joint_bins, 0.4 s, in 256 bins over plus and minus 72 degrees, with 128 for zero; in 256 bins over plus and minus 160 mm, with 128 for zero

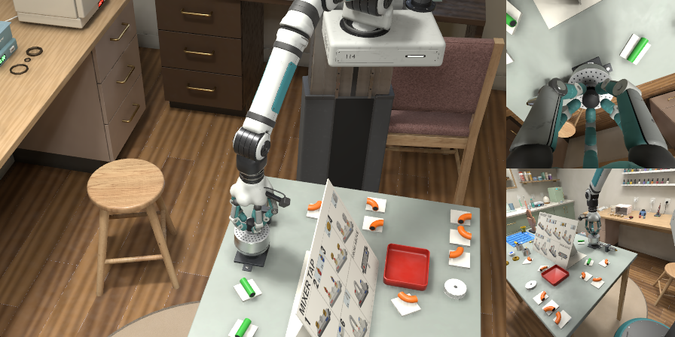R joints 32 59 77 1 44 59, 582 -321 123, 0 0 -100, -3 -100 0, 34, tips 0 -25 147, 24 -8 147, 15 20 147, -15 21 147, -24 -8 147. Torso joints 868. Base. Camera 1908 -345 1419, -76 2 -65, 2 100 0

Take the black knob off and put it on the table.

128 128 128 128 128 194 38 128 132 128 123 129 128 125 125 128 131 124 128 132 129 128 128 128 128 128
